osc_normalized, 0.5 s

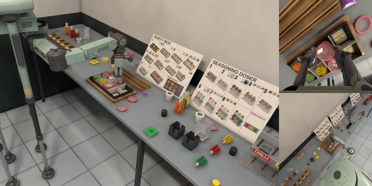R 618 -314 77, 0 0 -100, -39 -92 0, 57. Base. Camera 63 -1466 819, 44 71 -55, 87 -49 7

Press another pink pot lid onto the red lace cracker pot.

[-0.004, 0.007, -0.057, 0.000, 0.000, 0.000, 0.33, 0.000, 0.000, 0.000]
